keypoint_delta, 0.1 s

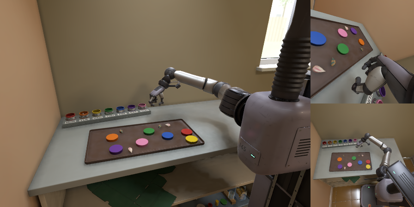R 7 356 921, 0 100 0, -88 0 -47, 16, tips 14 19 90, 14 59 91, 5 37 62, -8 34 55. Base. Camera 461, 0 35 94, 100 0 0

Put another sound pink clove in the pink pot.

R535505469493499504508499497t500500501i500500500m500500500r500500500 B500500500
